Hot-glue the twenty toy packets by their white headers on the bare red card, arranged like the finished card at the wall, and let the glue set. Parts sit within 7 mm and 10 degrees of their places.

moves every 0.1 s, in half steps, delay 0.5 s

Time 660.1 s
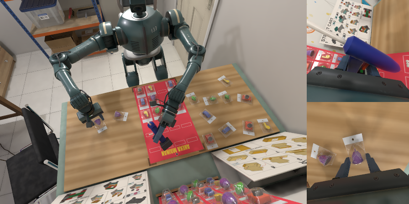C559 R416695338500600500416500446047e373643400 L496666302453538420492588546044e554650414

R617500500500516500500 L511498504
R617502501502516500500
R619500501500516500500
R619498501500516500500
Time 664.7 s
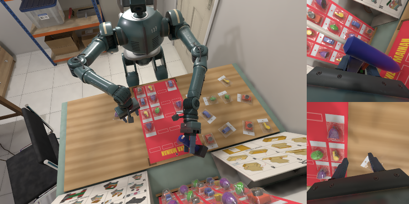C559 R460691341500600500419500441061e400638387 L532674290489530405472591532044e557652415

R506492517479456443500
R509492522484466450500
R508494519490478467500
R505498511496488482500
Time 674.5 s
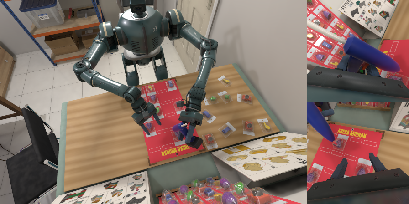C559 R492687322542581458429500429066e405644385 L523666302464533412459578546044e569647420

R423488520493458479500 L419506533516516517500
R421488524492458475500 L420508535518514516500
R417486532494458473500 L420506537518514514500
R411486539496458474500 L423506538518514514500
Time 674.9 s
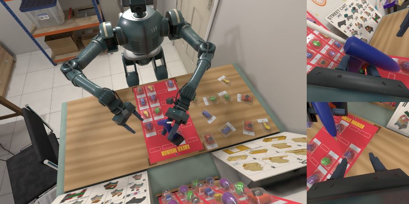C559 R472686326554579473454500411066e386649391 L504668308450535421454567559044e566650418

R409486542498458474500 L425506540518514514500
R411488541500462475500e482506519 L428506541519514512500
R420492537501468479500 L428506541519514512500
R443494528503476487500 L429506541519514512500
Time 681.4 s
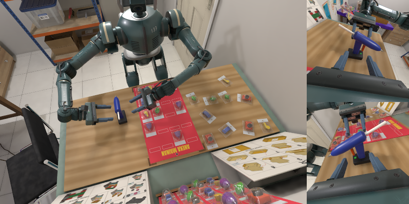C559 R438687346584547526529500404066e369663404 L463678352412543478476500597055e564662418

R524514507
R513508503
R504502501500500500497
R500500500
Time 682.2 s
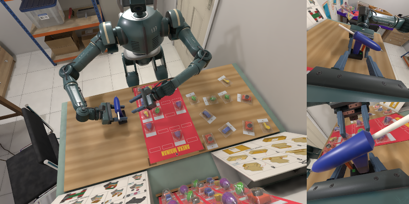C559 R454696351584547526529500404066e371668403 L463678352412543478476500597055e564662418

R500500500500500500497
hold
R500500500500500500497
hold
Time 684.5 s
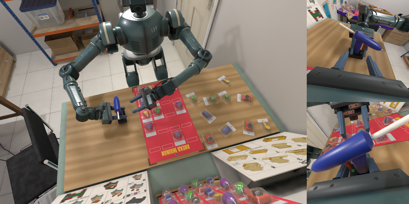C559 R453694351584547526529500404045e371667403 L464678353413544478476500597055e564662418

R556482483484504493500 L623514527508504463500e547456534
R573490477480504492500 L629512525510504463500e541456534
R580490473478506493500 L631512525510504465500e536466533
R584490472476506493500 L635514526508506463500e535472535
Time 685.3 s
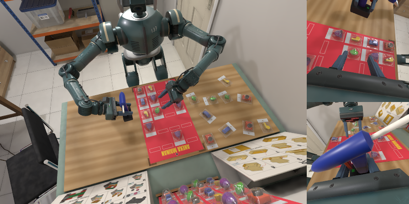C559 R467679346587546518526487404045e375662399 L507683361440579488479499598061e581648428

R579492469475508498500 L645510524507504461500
R577490470473508500500 L640510521508504463500
R575492470473508500500 L630508519507504468500
R575490468473508500500 L600504514504502474500
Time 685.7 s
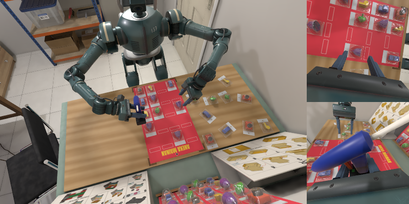C559 R485677340589545505521468408045e384663393 L537686366463593494482499598061e589642436

R575492468474508502500 L566504511502502483500
R573490469474510504500 L534502504502502489500
R571492469474510504500 L513502501501500496500
R568490468474508504500
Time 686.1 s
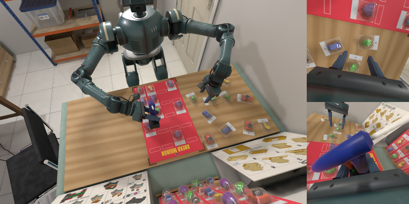C559 R503675334590543492516450415045e395662388 L567688371488599500484498599061e594640442

R567492468475508506500
R567490468473510506500
R565492471473510508500
R563494471476510510500
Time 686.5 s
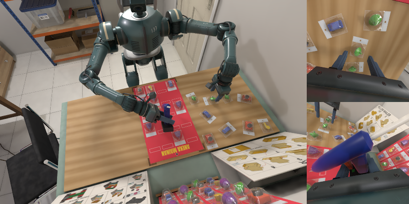C559 R519673327588542478512435425045e409659384 L580688373500600501485499599061e595639445

R561500469478510509500
R551516474479508509500
R540532478483506508500
R524540486489506505500
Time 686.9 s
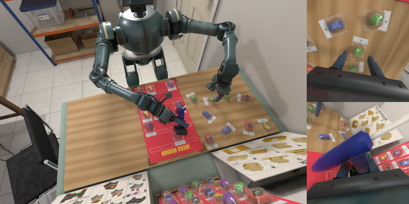C559 R534672321585540465512422439045e424656383 L580688373500600501484499599061e595639445

R510540491
R501528496
R500514498
hold
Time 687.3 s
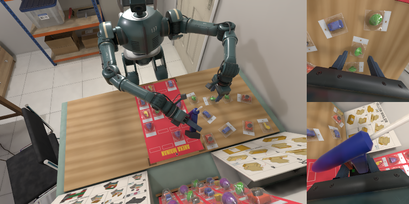C559 R547673315580539455514414452045e441653385 L580688373500600501484499599061e595639445

hold
hold
R500502502500500500490 L501504504498502499500e503496505
R503502505500500500490 L503510505e505494511
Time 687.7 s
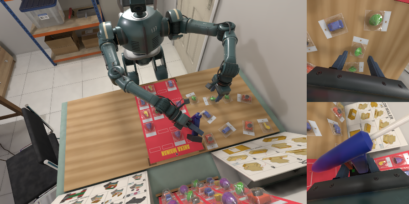C559 R549680314579538452514412454045e447657387 L580688373500600501484499599061e595639445

R503502503500500500490 L503522505e506506507
R498498500500500500490 L500536502e505516503
R487498497500500500490 L500546500e504518501
R478498495500500500490 L500544502500500500492
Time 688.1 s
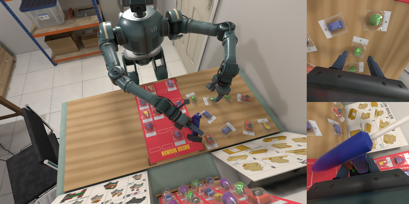C559 R549681314579538452514412454045e447658387 L580688373500600501484499599061e595639445

R476498495500500500490 L500530502
R483500498500500500490 L500516500
R489498496 L500506500
hold
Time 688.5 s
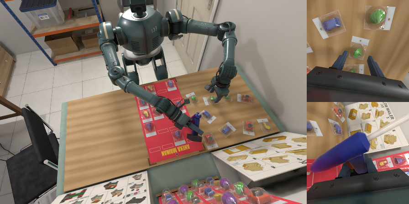C559 R549681314579538452514412455038e447658387 L580694374500600500485500599061e596640446

hold
hold
R500490500500500500508 L500498500500500500497
R500476502
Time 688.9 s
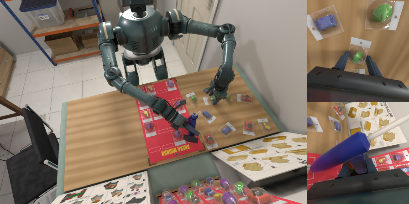C559 R545681313579538452514412455037e442657386 L580700374500600500485500599053e597643446

R500456502500500500508 L500500500500500500497
R500446500
R500456500500500500508 L498500500500500500497
R500472502
R500488500500500500508 L500500500
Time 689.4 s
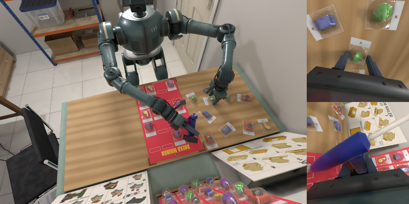C559 R545680313579538451514412455040e441657386 L580700374500600500485500599050e597643446

L500500500500500500497
hold
hold
hold
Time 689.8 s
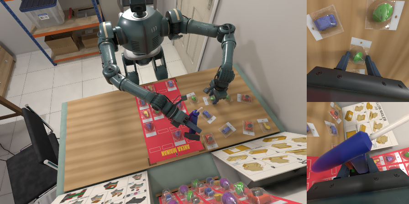C559 R545671313579538451514412455043e441652385 L580700374500600500485500599047e597643446

L500498500
R496498499 L500490500500500500497
R487498499 L500478500
R468498493 L500458498
R450498489 L497442497498498500500
R432498483 L488452493500488500500
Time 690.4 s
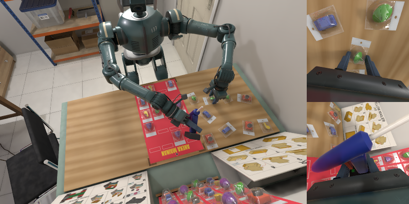C559 R545670313579538451514412455044e442651385 L580700374500600500485500599044e597643446

R422498481 L474472485500472500500
R422498481 L448488469500448500500
R430498483 L426496456500426500500
R452498489e463500500 L410500449501410498500e443486439
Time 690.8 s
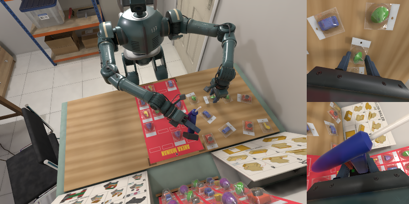C559 R542670312579538451514412455044e438651385 L580695374500600500485500599043e597641446

R472500492e478498501 L405502444501400498500e432486436
R487498497e490500500 L402500443500396498500e423488436
Re496500501 L402500443500396500500
L407500446500404500500
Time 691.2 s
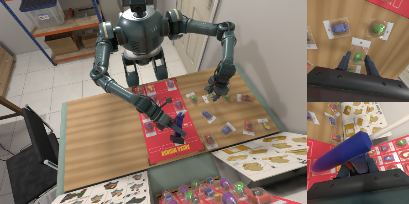C559 R526670309579538451514412455044e424653383 L574688370500600500464500593043e593638442

L417500453500414498500
L441500467500436498500
L464500480498460500500
L483502490498480500500
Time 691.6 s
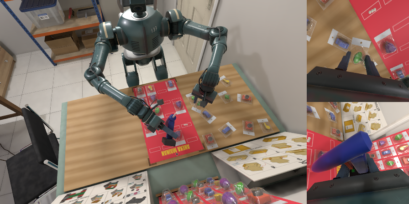C559 R518669307579538451514412455044e418653383 L554688358500600500412500547043e579636429

hold
hold
hold
hold
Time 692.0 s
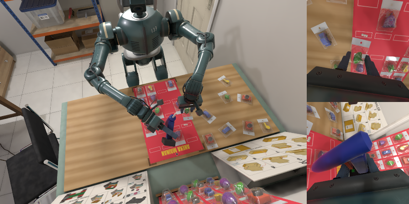C559 R518670306579538451514412455044e418653383 L537688348501600501401501486043e561636418

L500498500
hold
hold
L503500493
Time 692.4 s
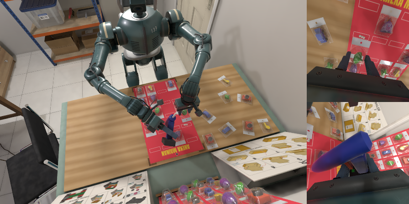C559 R518670307579538451514412455044e418653383 L534689347500600500403500477043e559636417

L503504487
L503516487
L502526491
L501536496
L500542498
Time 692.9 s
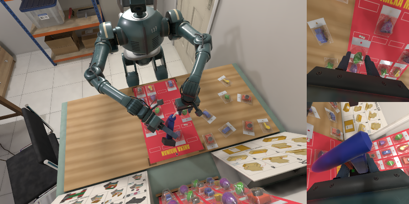C559 R518670307579538451514412455044e418653383 L535688347500600500403500477043e559636417

L500538500
L500530500
L500516500
hold
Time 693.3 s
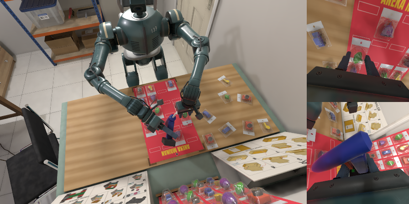C559 R518670307579538451515412455044e418653383 L535692344500600500403500478043e557639416

hold
L500502502500498502513
hold
L500500500500500500500
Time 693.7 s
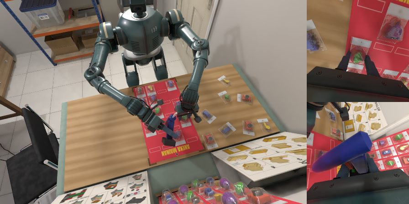C559 R518670307579538451515412455044e418653383 L535700344500600500403500477043e557642415

hold
hold
L500500500
hold
hold
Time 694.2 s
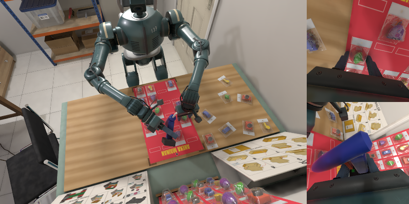C559 R519670307579538451515412455044e418653383 L535700344500600500403500477056e558643416

L500490500
L500478500
R505498503 L500456500
R513500505 L502444501500502500500
R533502509 L512452509500512500500
R550506511 L525474521500526500497
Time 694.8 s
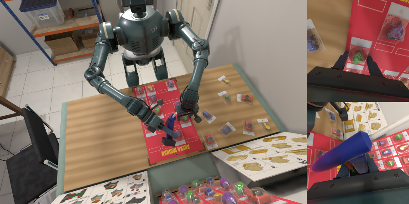C559 R518670307579538451514412455044e418653383 L535700344500600500403500477056e557643415

R558520513500498498500 L547490536500550500500
R556536512 L566496553500570500497
R537544510500500500500 L579498566500584502500
R520540506 L587500572500592502497
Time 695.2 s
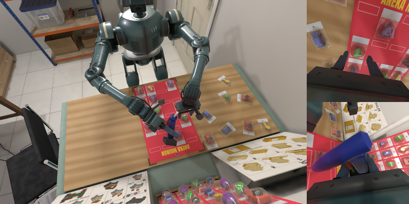C559 R521670307579538451515412455044e419653383 L535690344500600500402500479056e557639416

R507528503 L587500572500596500500e584498571
R502514500 L587498572500596500500e574498571
L589498574500596502500
L589500572500596502500
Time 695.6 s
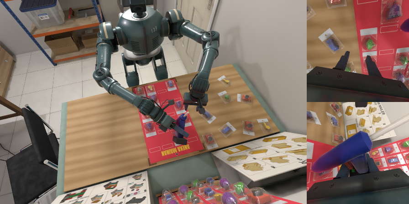C559 R533676310580537452514412455044e429655383 L547688353500600500402500520050e569636422

L589500572500596500500
L587498572500596500500
L589498572500596500500
L589498572500598500500
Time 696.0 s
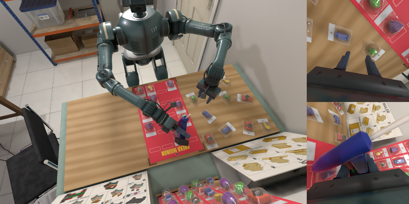C559 R534681310579537452514412455044e431658383 L566688369500600499439500579047e589636438

L587498572500596500500e526510578
L584500569500592500500
L571500559500580500500
L556500547500564500500
